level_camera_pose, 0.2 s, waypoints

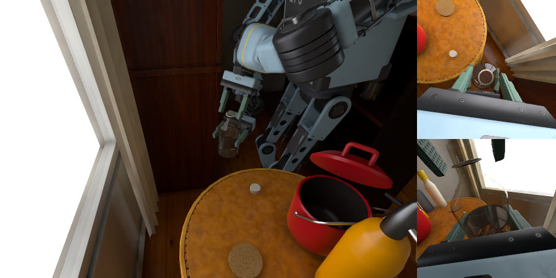R 64 487 601, -55 14 -82, -83 0 56, 79. L 74 386 613, -28 88 -37, -79 0 61, 60. Camera 1259, 0 63 78, 100 0 0
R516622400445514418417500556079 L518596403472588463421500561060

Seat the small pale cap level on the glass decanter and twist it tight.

R516621400445515418417500556069
